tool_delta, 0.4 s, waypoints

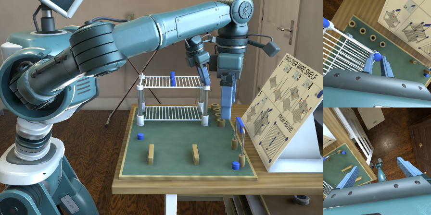R 150 270 809, 0 100 0, -25 0 -97, 110. L 169 375 1420, 33 94 12, 35 0 -94, 21. Base. Camera 573, 0 32 95, 100 0 0

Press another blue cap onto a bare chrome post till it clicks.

R500500500 L493500519500500500479 B500500500
